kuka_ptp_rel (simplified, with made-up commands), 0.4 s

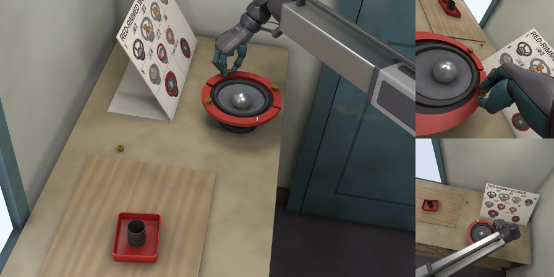R joints 38 85 320 37 -83 -88, 742 -399 116, -1 0 -100, 69 72 -1, 16, tips 15 33 122, 24 64 123, 7 63 122, -8 32 78, -18 32 71. Torso joints 703. Base. Camera 383 818 1059, 23 -68 -70, -92 -37 7

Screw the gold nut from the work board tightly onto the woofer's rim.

GRIP(0.0)
SET_thumb({thumb_x 2.6, thumb_y 16.3, thumb_z -6.7})
SET_index({index_x -1.4, index_y -7.2, index_z -1.6})
SET_middle({middle_x -0.9, middle_y -7.9, middle_z -3.1})
SET_ring({ring_x 0.0, ring_y -0.9, ring_z -3.7})
SET_little({little_x 1.7, little_y -0.9, little_z -3.2})
